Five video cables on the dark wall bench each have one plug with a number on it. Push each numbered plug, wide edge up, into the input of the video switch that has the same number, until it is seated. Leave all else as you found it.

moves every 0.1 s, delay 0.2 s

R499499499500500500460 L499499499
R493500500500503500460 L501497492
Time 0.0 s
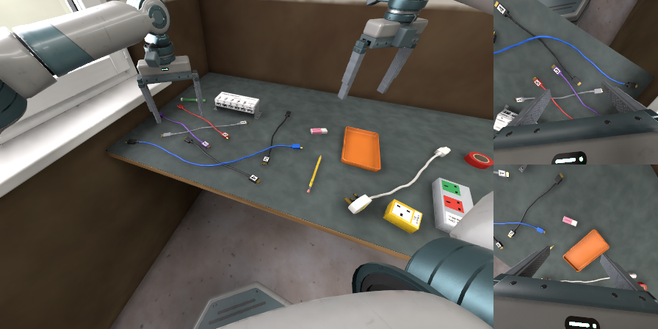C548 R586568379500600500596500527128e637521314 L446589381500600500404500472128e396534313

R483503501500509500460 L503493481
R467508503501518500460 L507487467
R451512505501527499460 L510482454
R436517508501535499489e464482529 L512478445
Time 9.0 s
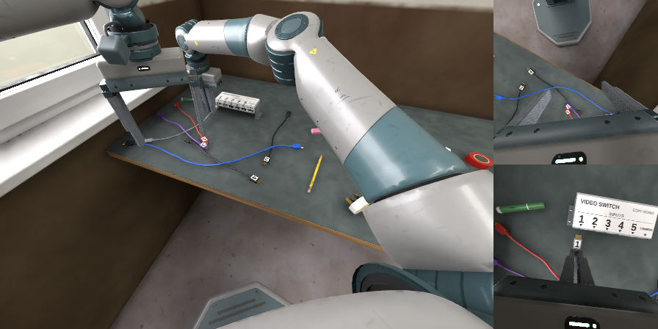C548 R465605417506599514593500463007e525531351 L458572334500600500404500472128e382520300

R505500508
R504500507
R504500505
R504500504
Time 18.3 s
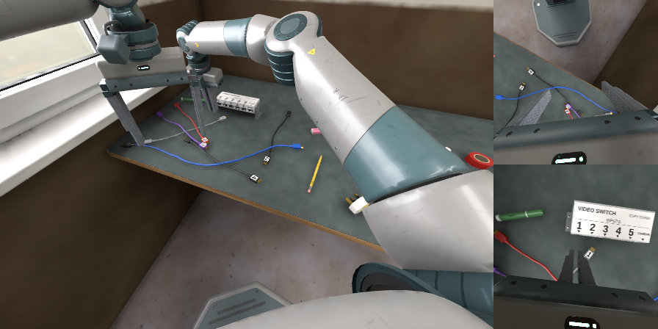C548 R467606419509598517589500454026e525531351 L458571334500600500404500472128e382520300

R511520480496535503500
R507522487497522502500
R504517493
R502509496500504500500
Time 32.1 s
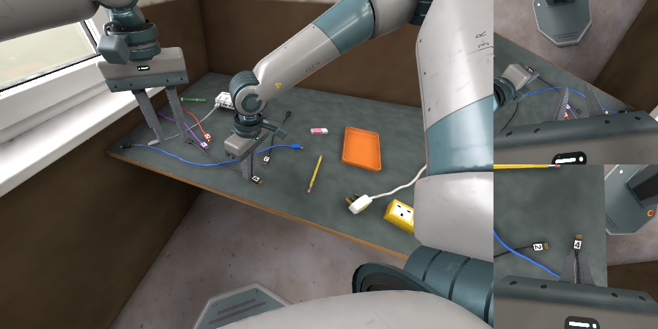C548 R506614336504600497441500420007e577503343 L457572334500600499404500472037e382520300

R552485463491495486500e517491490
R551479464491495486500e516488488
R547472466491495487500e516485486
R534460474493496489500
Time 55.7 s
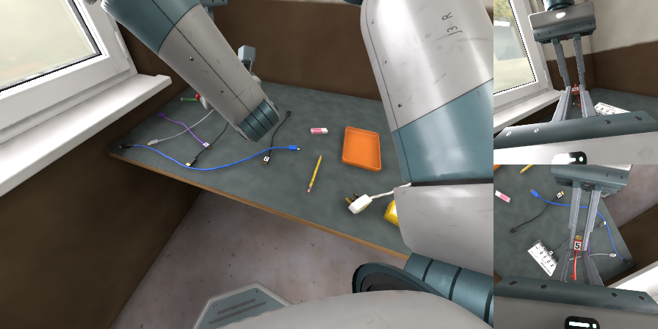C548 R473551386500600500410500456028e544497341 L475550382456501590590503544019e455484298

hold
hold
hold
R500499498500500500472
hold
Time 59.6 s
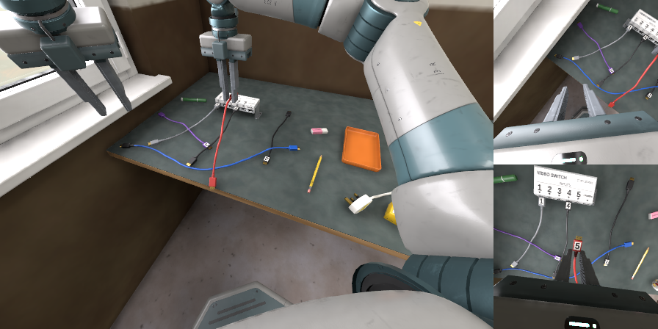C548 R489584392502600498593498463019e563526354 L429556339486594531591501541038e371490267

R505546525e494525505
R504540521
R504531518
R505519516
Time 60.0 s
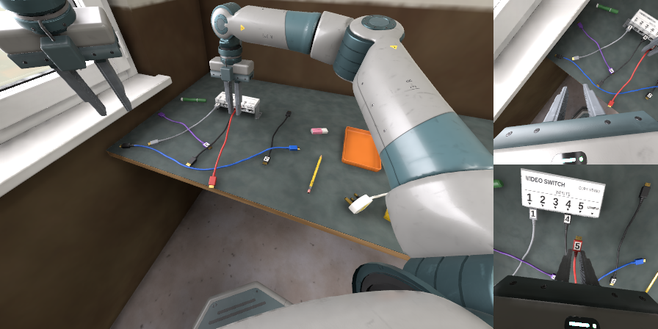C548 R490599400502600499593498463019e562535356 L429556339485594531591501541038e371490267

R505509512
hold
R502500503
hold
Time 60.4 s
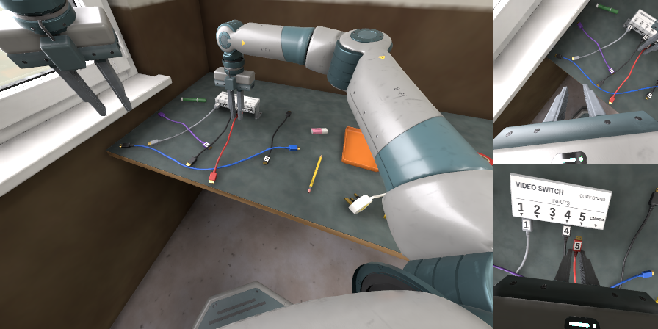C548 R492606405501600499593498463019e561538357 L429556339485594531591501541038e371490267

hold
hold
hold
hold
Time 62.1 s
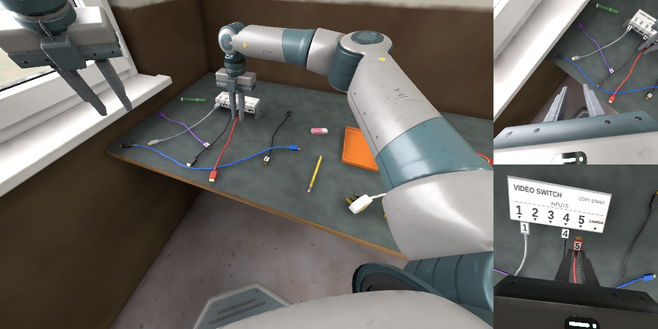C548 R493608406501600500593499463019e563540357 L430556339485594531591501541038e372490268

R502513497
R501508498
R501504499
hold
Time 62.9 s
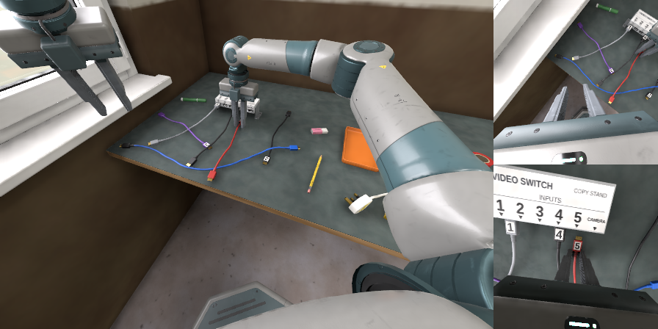C548 R494615405500600500593501463019e565543357 L430556339485594531591501541038e372490267

hold
hold
R501499499
hold
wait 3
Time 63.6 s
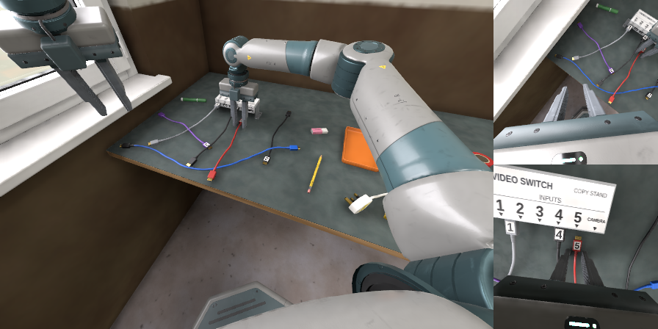C548 R494615405500600500593500463029e565543357 L430556339485594531591501541038e372490267

R500499498500499500500
R500500497
R500500497500498500500
R500500498500499500500
R500499499
hold
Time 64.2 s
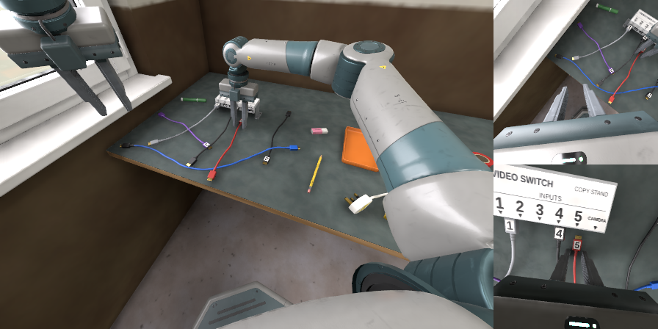C548 R494615405500600500593500464029e565543357 L430556339485594531591501541038e372490267

hold
R501499499500500500471
hold
hold
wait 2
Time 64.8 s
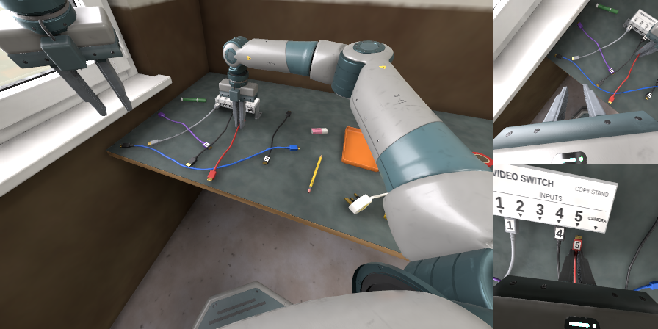C548 R494615404500600500593500464007e565543357 L430556339485594531591501541038e372490267

R500499499
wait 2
R500488500
R499478501
R496473503500501500500
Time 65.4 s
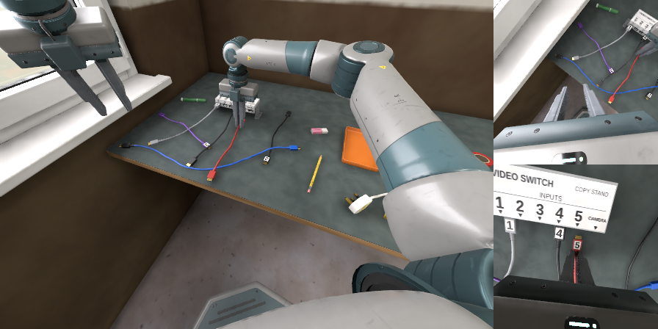C548 R494613405500600500593500464007e565542357 L430556339485594531591501541038e372490267

R494476505
R495484504500501500500
R497491502
hold
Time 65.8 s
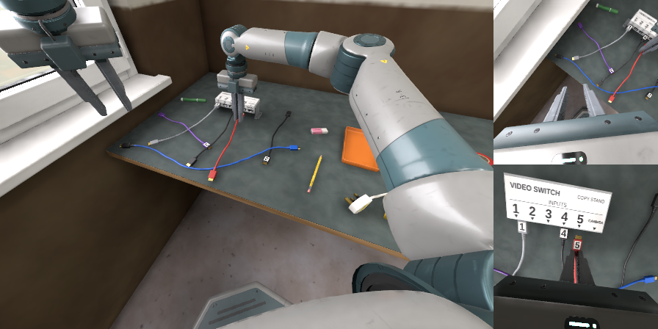C548 R492606406500600500593500464007e562539357 L430556339485594531591501541038e372490268

hold
L501499499
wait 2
R503499503
R504498507
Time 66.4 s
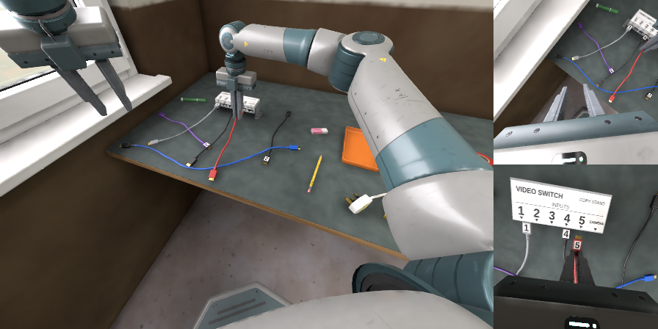C548 R492606406500600500593500463007e562539357 L430556339485594531591501541038e372490268

R504499508
R503499507501500500500
R503500506
R504500505
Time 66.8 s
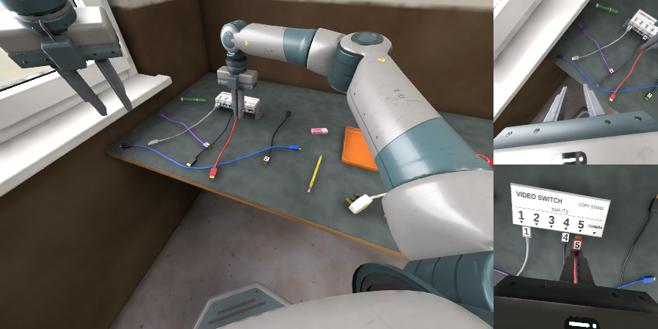C548 R493606409500600500593500463007e561539357 L430556339485594531591501541038e372490268

R504500504
hold
R502499503
R501499503
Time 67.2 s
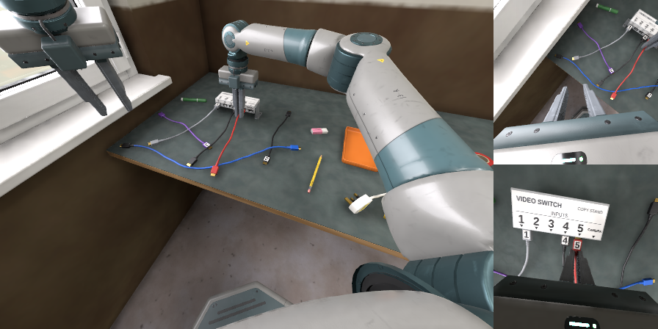C548 R494606410499600500593501463007e561539357 L430556339485594531591501541038e372490268

hold
R502499503
hold
hold
R504500506502501500500
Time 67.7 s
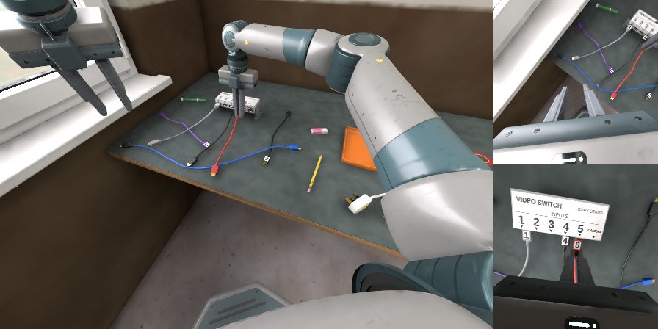C548 R493606410500600500593500463007e561539357 L430556340485594531591501541038e372490268

R506500509
R507500511503500499500
R508499512
hold
R506499508
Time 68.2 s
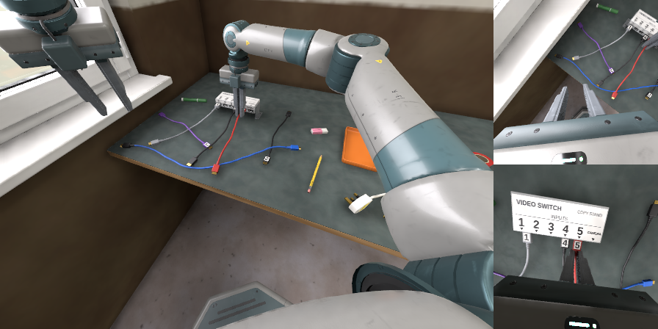C548 R494606412500600500593500463007e560540358 L430556340486594531591501541038e372490268

R504499505502501500500
R502499503
R501499501501501500500
R501499499
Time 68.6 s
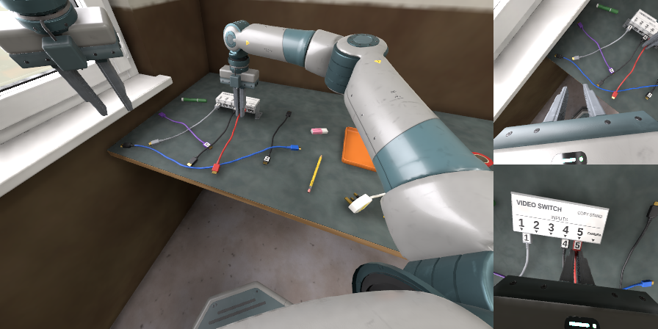C548 R494606412500600500593500463007e560540358 L430556340486594531591501541038e372490268

R501499499
hold
hold
R501499499500500500517 L501499499
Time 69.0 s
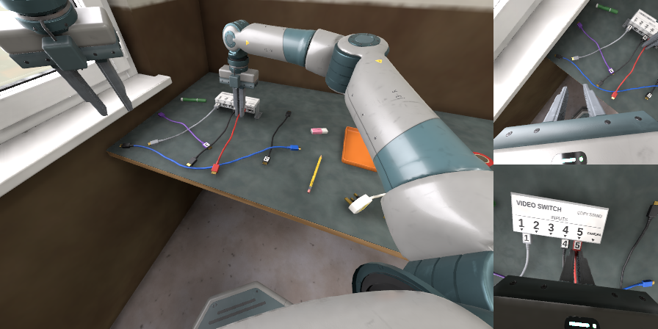C548 R494606411500600500593500463007e561539357 L430556339485594531591501541038e372490268

hold
hold
hold
R500497499
R500486498
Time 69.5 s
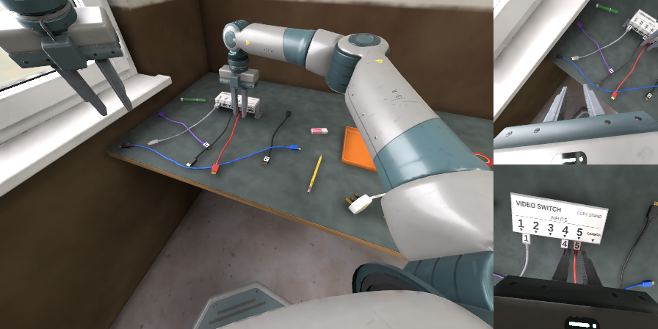C548 R494606411500600500593500463024e560539357 L430556339485594531591501541038e372490268

R498474496500503500500
R490466488500515500500
R481466480500530500500 L500499498
R474476472500544500500e487479496
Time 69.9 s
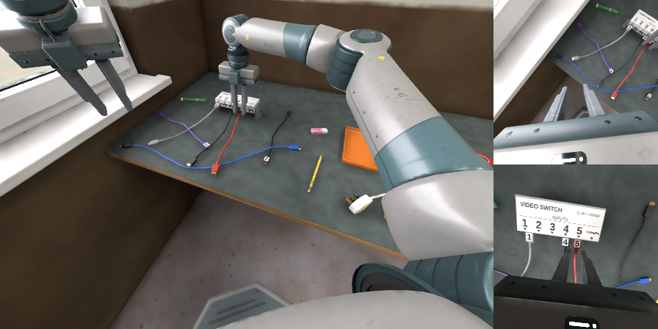C548 R492599410500600500589500455024e560536357 L430556339485594531591501541038e372490268

R470487469500553500500e485485497
R469496468500558500500e483489498
R469500468500560500500
R468501469500560500500
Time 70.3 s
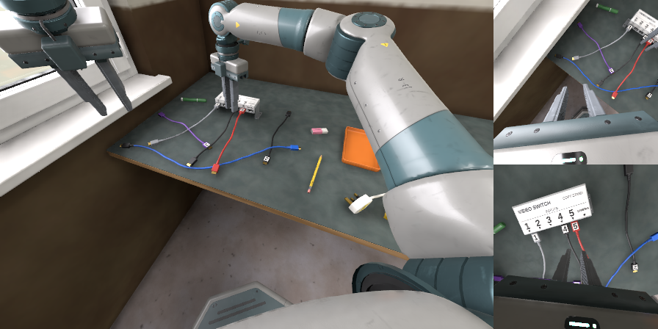C548 R484595401500600500557500418024e556530356 L430556339485594531591501541038e372490268

R468502468500561500500
R467503467500561500500
R466505466500560500500
R465510466500557500500
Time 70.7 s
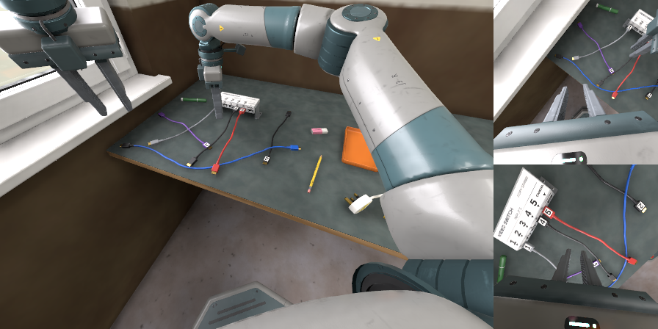C548 R473595391501600500493500400024e550528355 L430556339485594531591501541038e372490268

R467515467500551501500e475496496
R473517472500540501500e478499497
R481514480500528501500
R489509487500517500500
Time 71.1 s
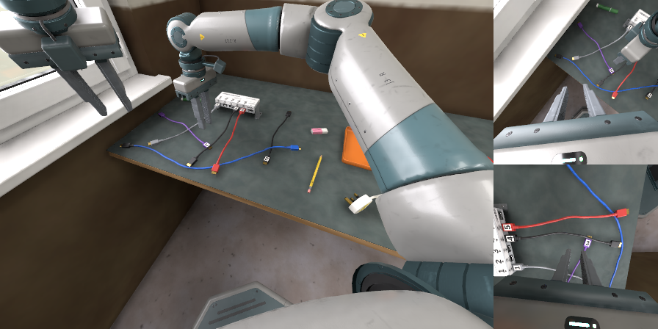C548 R462600380501600500436501423024e543526353 L430556339485594531591501541038e372490268

hold
hold
hold
hold
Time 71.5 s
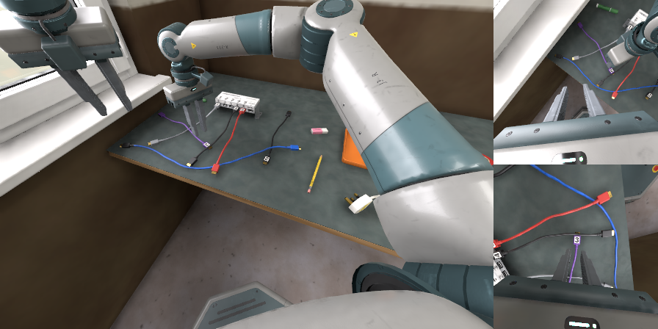C548 R459602378501600500428501431024e540526353 L430556339485594531591501541038e372490268

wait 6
R502508499500498501500
R502516499500496501500
R502525498500494500500
R501527498500494500500
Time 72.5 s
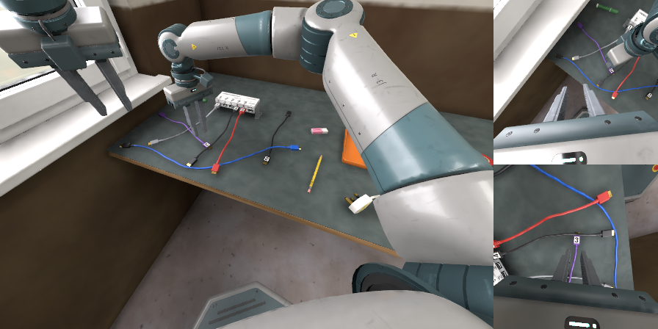C548 R460605378500600500430500429024e541527354 L430556339486594531591501541038e372490268

R501525498500494500500
R501521498
R501513499500497501500
R501507499
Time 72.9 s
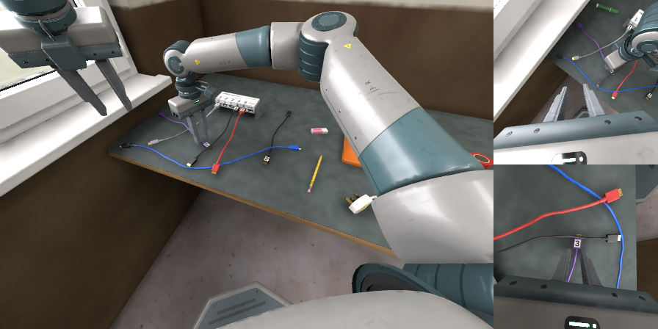C548 R460613378501600500434500425024e541532355 L430556339486594531591501541038e372490268

hold
hold
hold
R501499499500500500476
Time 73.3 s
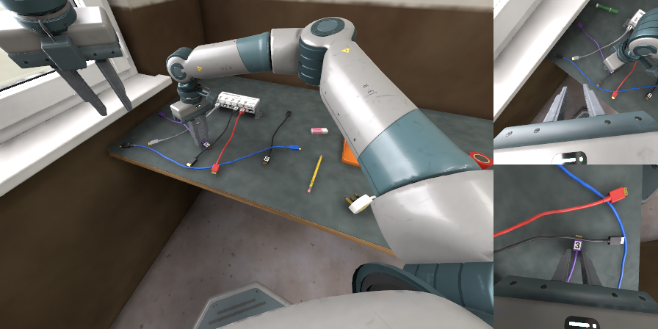C548 R460615378500600500435500424024e541533355 L430556339485594531591501541038e372490268

hold
hold
hold
hold
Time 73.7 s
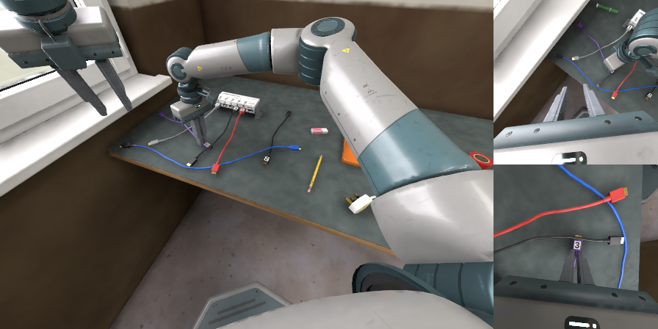C548 R460615378500600500435500424007e541533355 L430556339485594531591501541038e372490268

hold
R495492505
R489482510
R488466510
R491451507500499500500
R497435503501497500500
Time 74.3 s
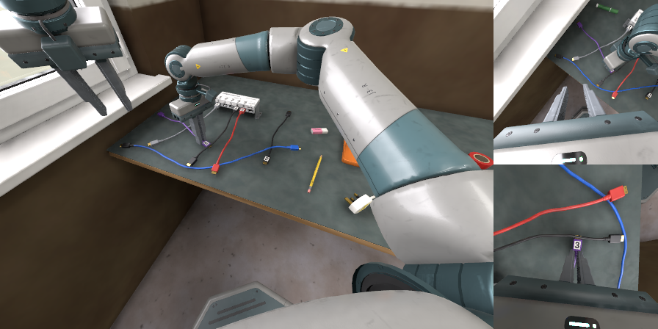C548 R458612380500600500435500424007e538532354 L430556339485594531591501541038e372490268

R501423501501495500500
R502417499500494500500
R503415499500494500500
R503414499500494500500
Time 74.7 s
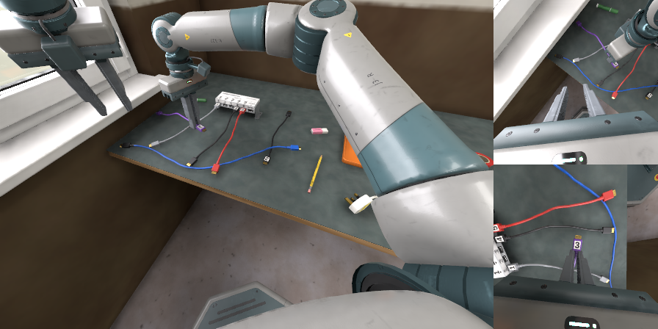C548 R456588381500600500438500421007e536521351 L430556339485594531591501541038e372490268

R504416500500492500500
R506426500500481499500
R508439501500468499500
R511459503500456499500
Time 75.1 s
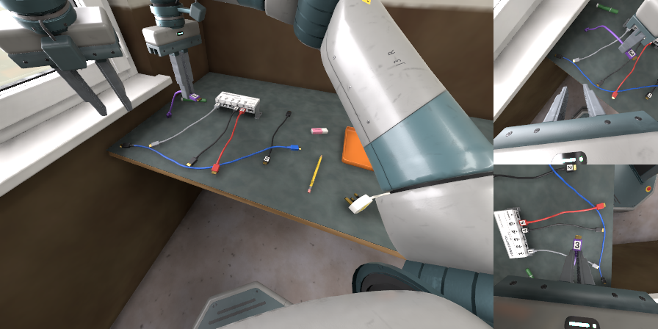C548 R457564382499600500444500417007e533509345 L430556339485594531591501541038e372490268

R512475504500448499500
R512488504501444498500e501499500
R513494504501442498500e503502502
R512498504501442499500e505504504
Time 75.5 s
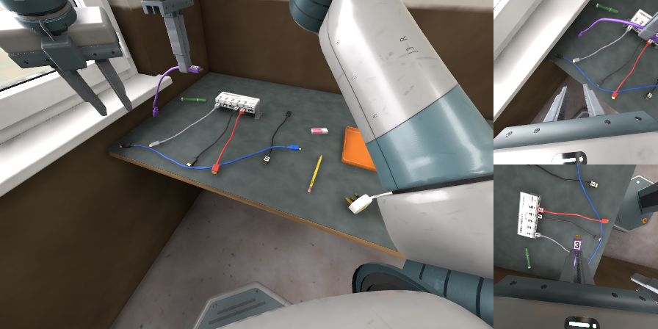C548 R460550383501600500497500400007e532506344 L430556339486594531591501541038e372490268

R512500504500442499500e508505504
R512504505500442499500e509502503
R513509506500443498500e511503504
R513522507500448499500
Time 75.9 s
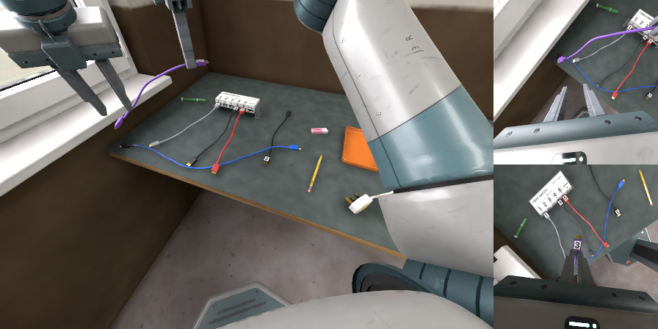C548 R464550385502600502559501419007e535507345 L430556339486594531591501541038e372490268

R513536510500457499500
R513551515500472500500
R512560519499485500500
R514565525
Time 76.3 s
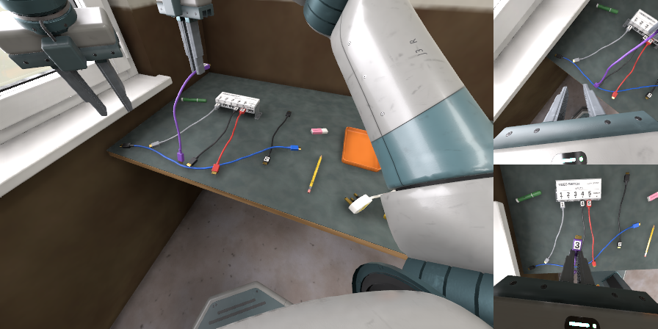C548 R468561388502600503591500458007e541512348 L430556339486594531591501541038e372490268

R515566530500498500500
R517564533
R516560532
R515556529
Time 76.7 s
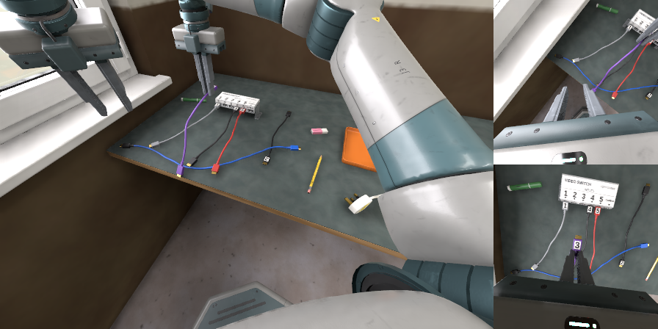C548 R471579396502600502593499463007e545525353 L430556339486594531591501541038e372490268

R513551525
R511545521
R510537518
R509525516
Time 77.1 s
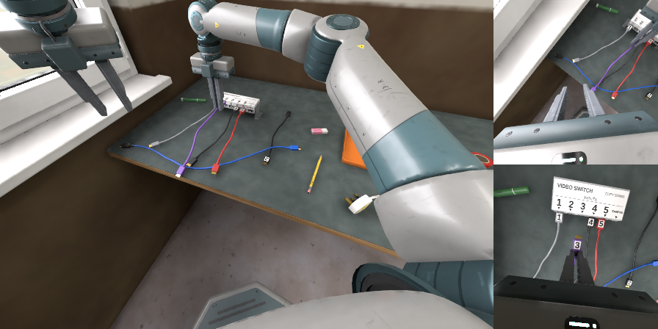C548 R476598405501600502593500463007e546535356 L430556339485594531591501541038e372490268

R507514514
R505505509
hold
R502499501
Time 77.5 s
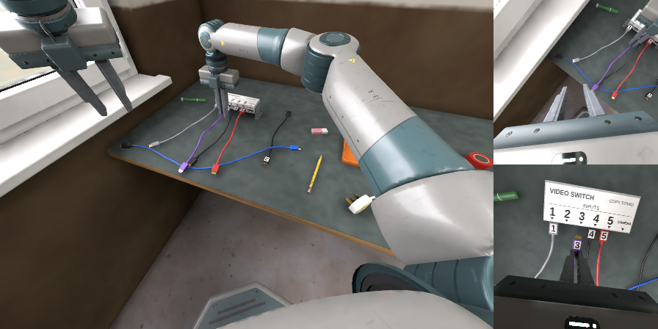C548 R478606411501600503593500463007e545539356 L430556339485594531591501541038e372490268

hold
hold
hold
hold
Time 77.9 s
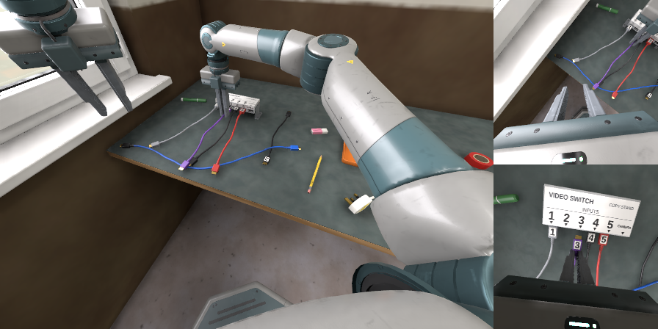C548 R479607412501600503593500463007e545540357 L430556339485594531591501541038e372490268

hold
R502498503
R503497506501500500500
R504498508
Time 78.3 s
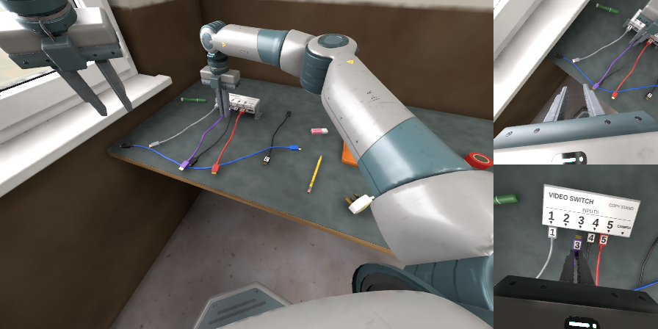C548 R479607412501600503593500463007e545540357 L430556339485594531591501541038e372490268

R504499507
R503500506
R503501505
R503501503
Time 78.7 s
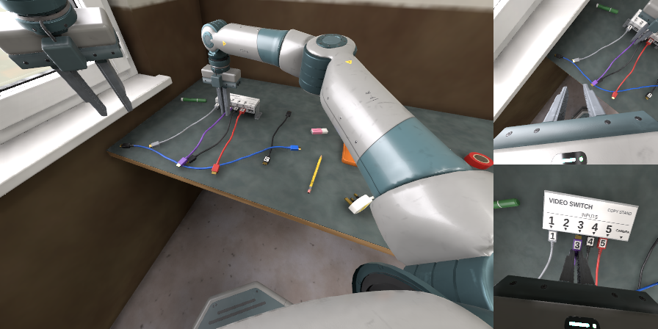C548 R480606415502600504593500463007e544540356 L430556339485594531591501541038e372490268

R503500502
hold
R501499503
hold
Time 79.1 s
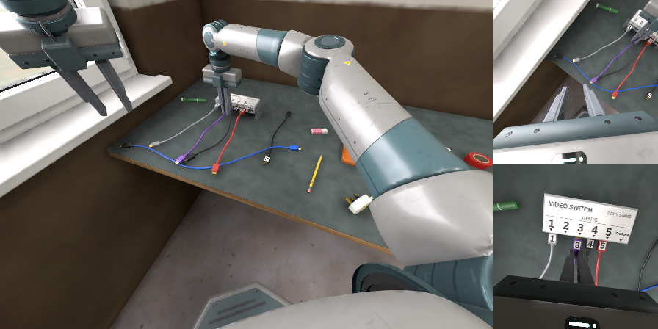C548 R480607416501600504593500463007e544540357 L430556339486594531591501541038e372490268

R502499503
hold
R503500502
hold
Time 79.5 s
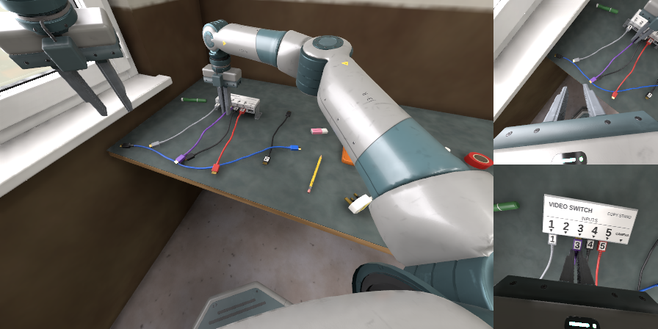C548 R480606416501600503593500463007e543540357 L430556340486594531591501541038e372490268

hold
hold
R504500505502500499500
R506500508
R507500510
